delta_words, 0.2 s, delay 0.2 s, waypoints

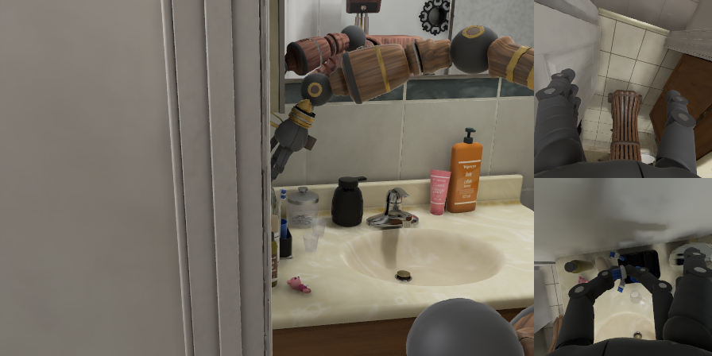R 3 350 1154, -47 88 -1, -7 -2 100, 3, tips 0 -11 144, 23 88 140, 0 9 146, -23 88 140. L 134 454 296, 0 100 0, -30 0 95, 126, tips 0 76 145, 23 -74 147, 0 -74 147, -23 -74 147. Camera 568, 0 29 96, 100 1 0

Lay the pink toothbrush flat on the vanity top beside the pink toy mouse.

R right 2 up 2 near 3 tipaway 1 cw 6 tipleft 1 close 3t500513494i500493503m500478488r500493503 L right 0
